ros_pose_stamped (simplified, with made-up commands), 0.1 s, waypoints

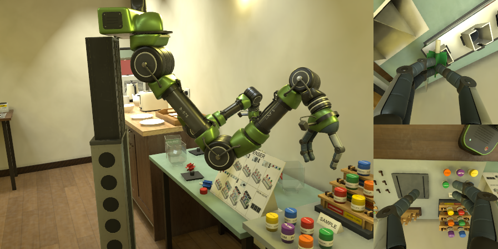R 564 -470 1160, 0 1 -100, -45 89 1, 65, tips 0 -41 145, 12 40 146, -12 40 146. L 587 386 1019, 1 0 -100, 29 96 0, 0, tips 0 7 144, 12 -7 146, -12 -6 146. Base. Camera 124 -1395 1494, 5 97 -22, 100 -6 -4
right_pose: {position: {x: 0.5637, y: -0.4701, z: 1.1603}, orientation: {x: -0.234, y: 0.972, z: 0.005, w: 0.000}}
right_gripper: {position: 0.0646}
right_thumb: {thumb_x: 0.0000, thumb_y: -0.0414, thumb_z: 0.1453}
right_index: {index_x: 0.0115, index_y: 0.0402, index_z: 0.1463}
right_middle: {middle_x: -0.0115, middle_y: 0.0402, middle_z: 0.1464}
left_pose: {position: {x: 0.5865, y: 0.3860, z: 1.0192}, orientation: {x: 0.147, y: 0.989, z: 0.000, w: 0.004}}
left_gripper: {position: 0.0000}
left_thumb: {thumb_x: 0.0000, thumb_y: 0.0074, thumb_z: 0.1440}
left_index: {index_x: 0.0115, index_y: -0.0072, index_z: 0.1461}
left_middle: {middle_x: -0.0115, middle_y: -0.0063, middle_z: 0.1462}
base: {forward: 0.0000, left: 0.0000, turn_left: 0.000}

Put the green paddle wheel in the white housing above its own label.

right_pose: {position: {x: 0.5638, y: -0.4711, z: 1.1598}, orientation: {x: -0.235, y: 0.972, z: 0.008, w: 0.001}}
right_gripper: {position: 0.0656}
right_thumb: {thumb_x: 0.0000, thumb_y: -0.0413, thumb_z: 0.1454}
right_index: {index_x: 0.0115, index_y: 0.0405, index_z: 0.1463}
right_middle: {middle_x: -0.0115, middle_y: 0.0405, middle_z: 0.1464}
left_pose: {position: {x: 0.5912, y: 0.3896, z: 1.0163}, orientation: {x: 0.095, y: 0.995, z: 0.005, w: 0.018}}
left_thumb: {thumb_x: 0.0000, thumb_y: -0.0079, thumb_z: 0.1368}
left_index: {index_x: 0.0115, index_y: 0.0087, index_z: 0.1381}
left_middle: {middle_x: -0.0115, middle_y: 0.0114, middle_z: 0.1364}
base: {forward: -0.0001, left: -0.0002, turn_left: 0.000}
